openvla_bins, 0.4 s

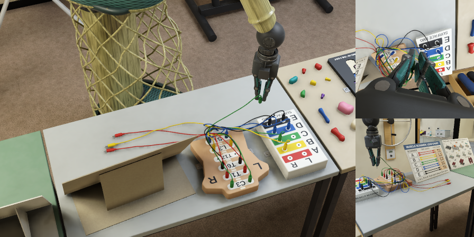R 281 -88 1758, 0 72 70, 97 18 -18, 11. Camera 1464, -2 -67 -74

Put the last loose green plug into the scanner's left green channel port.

196 163 128 89 164 198 0
